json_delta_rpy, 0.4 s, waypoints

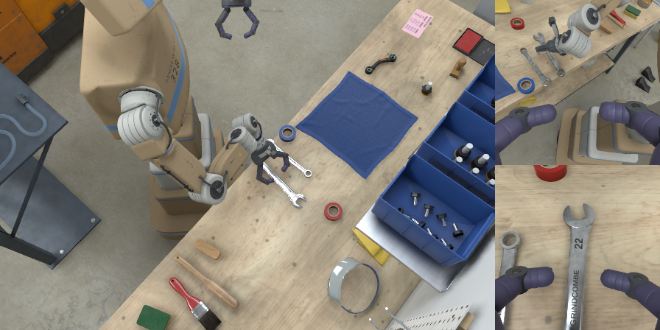R 391 -280 54, 43 -53 -73, -78 -63 0, 41, tips 0 -29 130, 0 28 130. L 290 72 376, -5 -74 -67, -97 -13 21, 37, tips 0 27 130, 0 -27 130. Camera 314 -850 1609, -2 37 -93, 100 -7 -5

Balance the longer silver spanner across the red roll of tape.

{"right": {"position": {"x": -0.8, "y": -0.4, "z": -53.8}, "rotation": {"roll": -1.0, "pitch": -0.9, "yaw": -1.5}, "grip": 0.33, "thumb": {"thumb_x": 0.0, "thumb_y": -0.2, "thumb_z": 0.5}, "index": {"index_x": 0.0, "index_y": 0.1, "index_z": 0.8}}, "left": {"position": {"x": -0.5, "y": 0.2, "z": 0.1}, "rotation": {"roll": 0.0, "pitch": 0.0, "yaw": -0.1}, "grip": 0.29, "thumb": {"thumb_x": 0.0, "thumb_y": 0.7, "thumb_z": 0.0}, "index": {"index_x": 0.0, "index_y": 0.5, "index_z": 0.1}}}
